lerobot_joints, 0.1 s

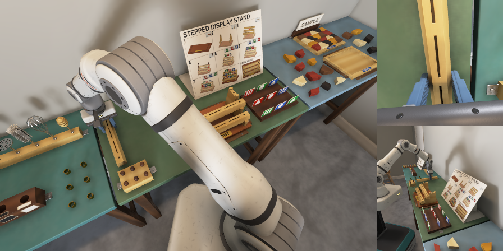R joints -64 47 83 0 50 25, 338 560 39, 0 0 -100, -62 78 0, 35. Torso joints 435. Camera -7 163 673, 54 10 -83, 18 -98 0
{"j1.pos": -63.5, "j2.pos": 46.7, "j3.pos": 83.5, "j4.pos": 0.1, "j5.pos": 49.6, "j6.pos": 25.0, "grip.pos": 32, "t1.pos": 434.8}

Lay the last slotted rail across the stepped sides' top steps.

{"j1.pos": -62.2, "j2.pos": 41.5, "j3.pos": 84.8, "j4.pos": 1.3, "j5.pos": 53.6, "j6.pos": 16.0, "grip.pos": 0, "t1.pos": 434.9}
